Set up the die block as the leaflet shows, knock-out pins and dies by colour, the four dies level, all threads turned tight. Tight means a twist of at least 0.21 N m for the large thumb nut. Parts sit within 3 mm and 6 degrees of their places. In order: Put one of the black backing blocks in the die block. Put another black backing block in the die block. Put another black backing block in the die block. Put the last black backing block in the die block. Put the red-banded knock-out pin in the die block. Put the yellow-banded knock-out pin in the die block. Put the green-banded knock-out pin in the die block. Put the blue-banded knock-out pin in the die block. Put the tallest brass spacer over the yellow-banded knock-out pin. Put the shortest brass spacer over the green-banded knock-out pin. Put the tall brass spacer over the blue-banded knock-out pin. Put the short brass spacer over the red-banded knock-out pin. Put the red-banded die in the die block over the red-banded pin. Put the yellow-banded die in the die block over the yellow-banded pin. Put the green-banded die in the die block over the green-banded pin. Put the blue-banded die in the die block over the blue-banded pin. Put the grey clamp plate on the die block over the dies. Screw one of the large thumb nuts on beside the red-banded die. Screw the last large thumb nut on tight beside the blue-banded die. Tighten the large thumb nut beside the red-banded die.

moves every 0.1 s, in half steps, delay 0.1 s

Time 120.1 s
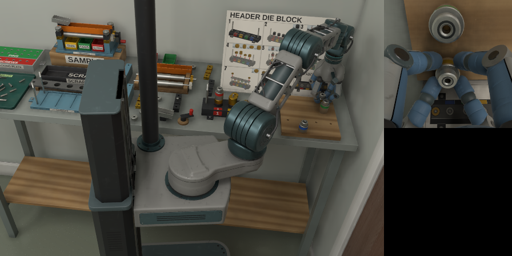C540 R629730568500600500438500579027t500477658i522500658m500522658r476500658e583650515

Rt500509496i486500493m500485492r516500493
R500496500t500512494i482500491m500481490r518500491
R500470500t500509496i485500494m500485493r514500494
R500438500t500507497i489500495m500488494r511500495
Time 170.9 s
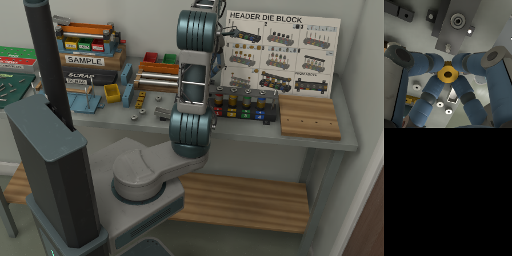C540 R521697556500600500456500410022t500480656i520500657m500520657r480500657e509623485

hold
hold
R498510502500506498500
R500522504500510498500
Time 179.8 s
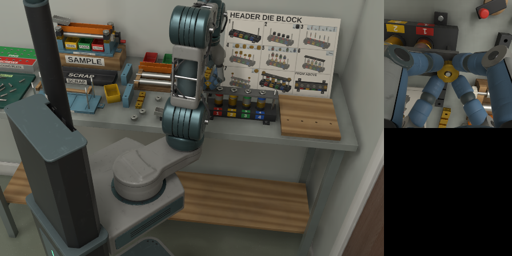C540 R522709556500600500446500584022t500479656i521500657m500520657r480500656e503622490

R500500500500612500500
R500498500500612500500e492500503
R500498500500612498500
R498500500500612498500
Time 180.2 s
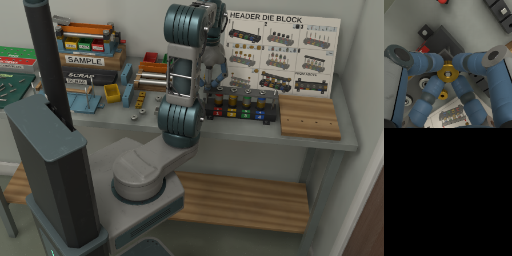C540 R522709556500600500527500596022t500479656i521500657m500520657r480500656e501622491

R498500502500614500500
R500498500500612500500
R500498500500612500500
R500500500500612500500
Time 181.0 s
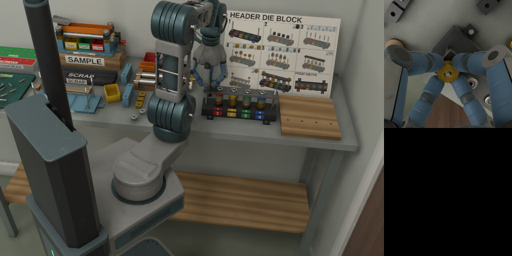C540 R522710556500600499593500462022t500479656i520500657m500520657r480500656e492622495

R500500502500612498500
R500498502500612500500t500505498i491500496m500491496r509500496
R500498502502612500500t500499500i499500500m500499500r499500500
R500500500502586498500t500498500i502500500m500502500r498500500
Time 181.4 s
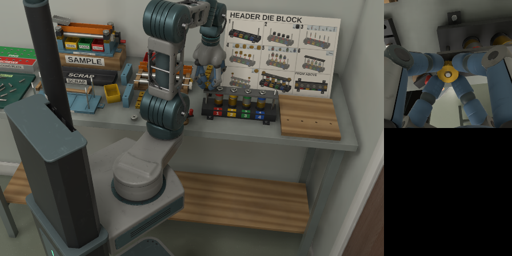C540 R522710556500600499533500406023t500479656i521500657m500521657r479500656e488622497

R500500500500542498500t500498500i502500500m500502500r498500500
hold
Rt500499500
Rt500500499
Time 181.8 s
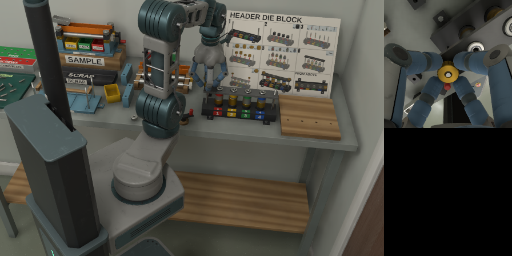C540 R522710556501600500505500400027t500477656i523500657m500523657r477500657e486622497

R500500500500500500500t500501500
R500500500500492502500t500501500
R500500500500454502500
R500500500500412500500
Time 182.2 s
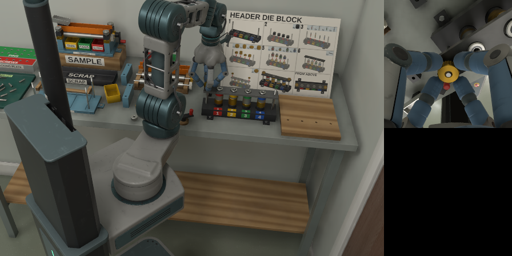C540 R521710557500600500519500402027t500478656i523500657m500523657r477500657e487622497

R500500500500392500500e525500484
R500500500500388500500m500499499
R502500500500388500500
R500500500500388500500
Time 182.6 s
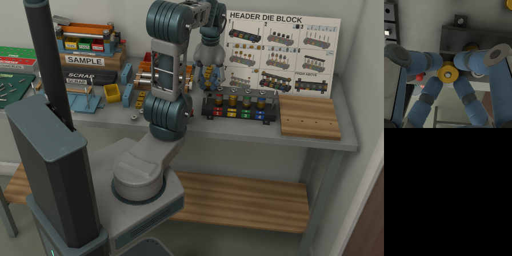C540 R522710557501600500585499447027t500478656i523500657m500523657r477500657e492622494

R500500500500388502500
R500500500500388502500
R500500500500388500500
R500498500500390500500
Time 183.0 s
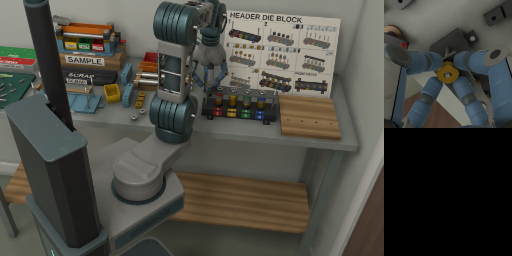C540 R521710557500600500596500528027t500478656i523500657m500523657r476500657e496622492

R500498500500390500500
R500500500500388500500t500499500r501500499
R502500500500388500500
R502500500498388500500
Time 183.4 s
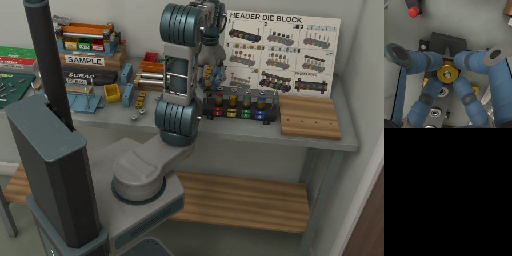C540 R521709557500600500543499590027t500477656i523500657m500523657r477500656e500622491

R500500500498388500500
R500500500500388500500t500501500
R500500500500388502500
R500500500500388502500
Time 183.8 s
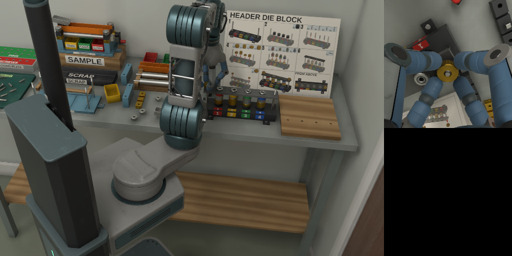C540 R522709556500600500462500592027t500477656i523500657m500523656r477500656e504623490

R500500500500388500500
R500500500500390500500
R500500500500390500500
R500500500500388500500
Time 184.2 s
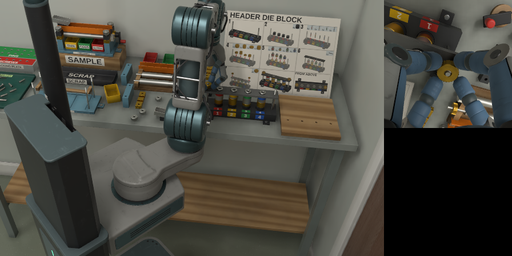C540 R522710556500600500406500534027t500477656i523500657m500523656r477500656e506623489

R500498500500388500500
R500500500500388500500t500498501i501500501m500497501r501500502
R500502500500388500500
R500500500500396500500i501500500m500497501r502500501
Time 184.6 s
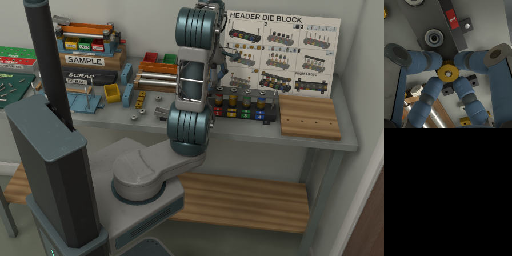C540 R521710557500600500412500452028t500476657i524500658m500522657r478500657e508623489

R500498500500436500500m500502500r504500500
R500500498500476500500t500499500r505500500
Rr502500500
Rt500505498i492500497m500490496r507500496
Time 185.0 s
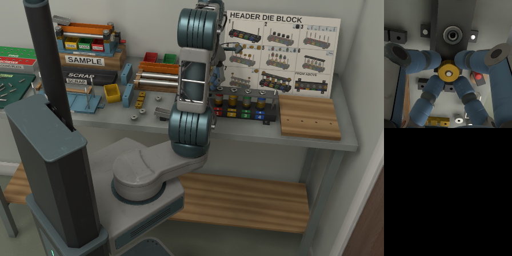C540 R521709557500600500430500429030t500475657i525500657m500524658r479500658e509623489

Rt500510496i485500494m500482493r514500492
Rt500513495i480500491m500478490r520500489
R502500500500508500500
R502500500500548500500t500508496i485500493m500484492r516500492
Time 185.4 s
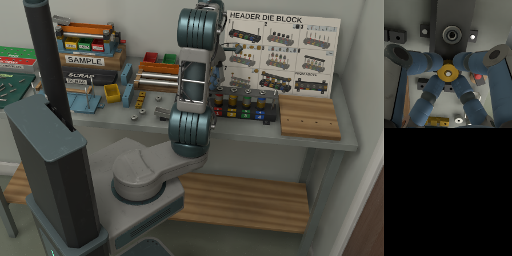C540 R521710556500600500428500430022t500479656i522500656m500520657r480500657e509623489

R502500500500590500500t500506497i487500494m500485493r514500493
R502500500500608500500t500507497i486500493m500483492r516500492
R500500500500610500500t500509496i484500492m500481491r518500491
R500500500500612498500i483500491m500480490r519500490
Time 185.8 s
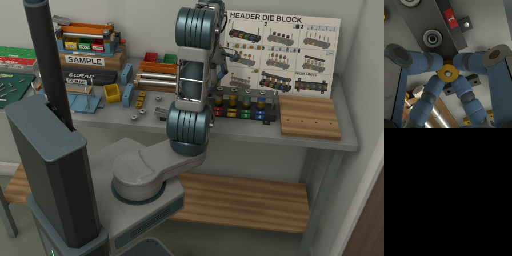C540 R521710557500600500400500497022t500478656i522500656m500520657r480500657e507623489

R500500500500612498500m500481490
R500500498500612500500
R500500498500612500500
R500500498500612500500
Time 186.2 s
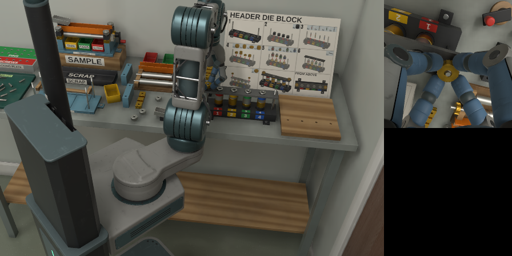C540 R522710557500600500431500572022t500478656i521500656m500520657r480500657e505623490

R500500498500612500500
R500500500500612500500
R498500500500612500500
R498498500500612500500
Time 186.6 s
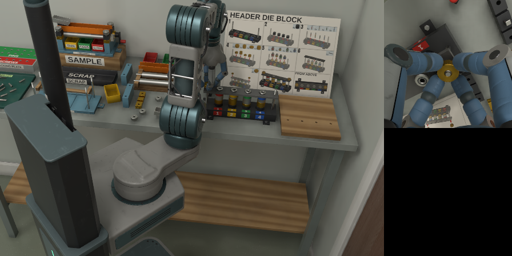C540 R522710557500600500508500600022t500478656i521500656m500519657r480500657e502622491

R498500500500612500500
R498500500500612500500
R498498500500610500500
R498500500500610500500
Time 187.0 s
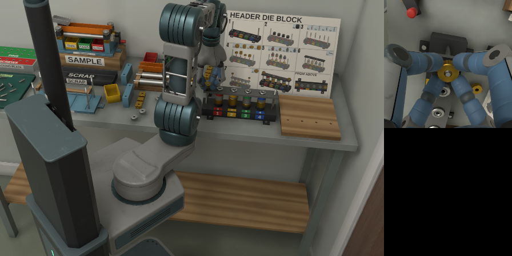C540 R522710556500600500579500561022t500478656i521500656m500520657r480500657e498622492

R498500502500612500500e487500507
R498498502500612500500
R498500502500612500500m499480489
R498500502500612500500
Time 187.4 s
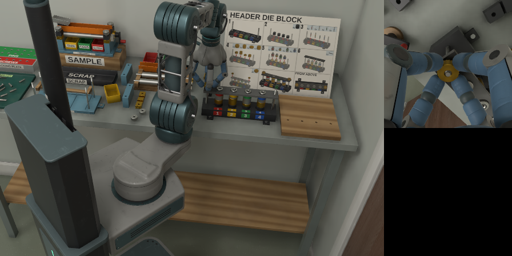C540 R522710556500600499598500482022t500479656i521500656m500520657r480500657e494622494

R498498502502610498500
R500500502502610498500
R500500504500612500500t500507497i487500494m499485492r514500493
R500500504500612500500t500502499i496500498m500495498r505500498
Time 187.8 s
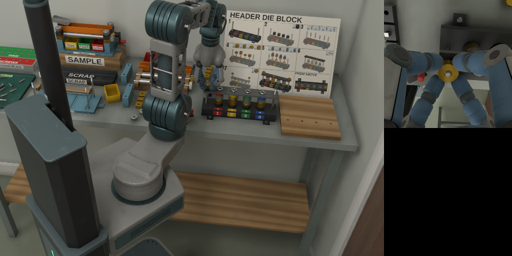C540 R521710556500600500552500415022t500479656i521500656m500520657r480500657e490622496

R500500502500604498500t500499500i501500500m500501500r499500500
R500500502502566498500t500498500i502500500m500502500r498500500
hold
Rt500499500
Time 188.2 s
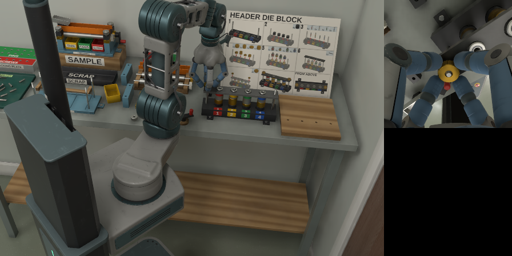C540 R521710556500600500505500400027t500477656i524500657m500523657r478500657e487622497

Rt500501500
R500500500500492500500
R500498500500454500500m500499499
R500498500498412500500
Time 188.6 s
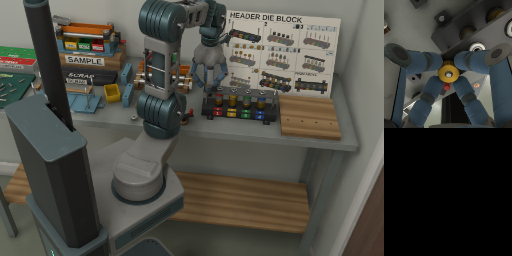C540 R521710556501600500519500402027t500478656i524500657m500523657r478500657e487622497

R502500500498392500500m500498499
R502500500500388502500i499500500
R500500500500388502500
R500500500500388500500e527500486
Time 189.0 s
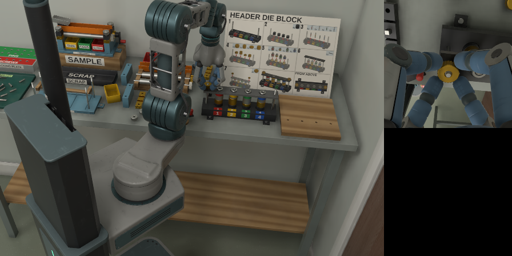C540 R521710556500600500585500447026t500478656i523500656m500523657r477500657e492622495

R500500500500388500500
R502500500500388502500
R500500502500388502500m500498500
R500500500500388500500
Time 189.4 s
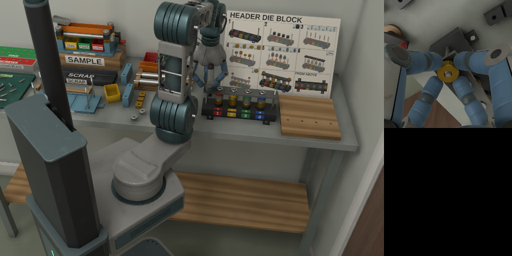C540 R521710556500600500596500528026t500478656i523500656m500523657r477500657e497622493

R500500500500388500500
R500500500500388500500m500498499
R500500500500388500500
R500500500500388500500
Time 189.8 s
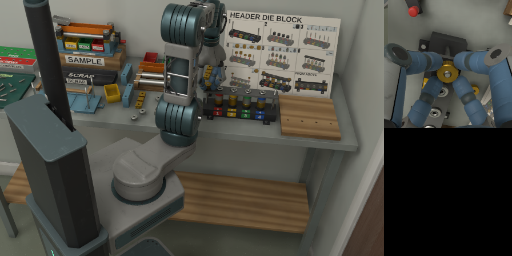C540 R522710556501600500543499590026t500477656i523500656m500522657r477500657e501622491

R500500500498388500500
R500500500498388500500
R500500500500388502500
R500500500500388502500
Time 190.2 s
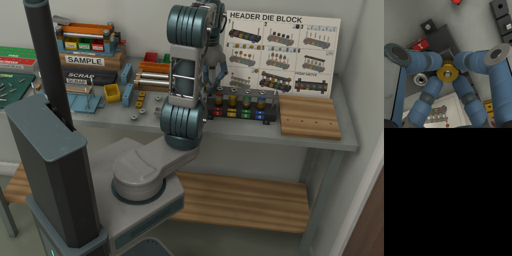C540 R521710556500600500461500592026t500477656i523500656m500522657r477500657e504623490

R500500500500388500500t500501499
R500500500500388500500
R500500500500388500500t500502499
R500500500500388500500
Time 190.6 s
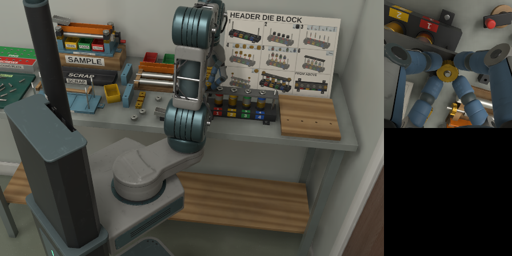C540 R521710556500600500405500533025t500477656i523500657m500522657r477500657e507623490

R500498500500388500500
R500500500500388500500t500497501i502500501m500501500r505500500
R500500500500388500500t500496502m500501501
R500500500500396500500m500501501
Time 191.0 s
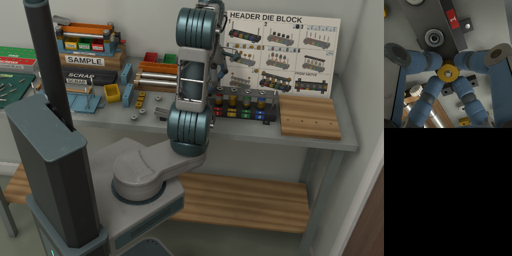C540 R521710557500600500413500451028t500475657i524500657m500522657r479500658e509623489

R500500498500434500500t500501500i496500499m500496499r504500498
Rt500508497i488500495m500488495r511500494
Rt500512495i481500491m500481491r518500490
Rt500510495i482500491m500482490r519500490
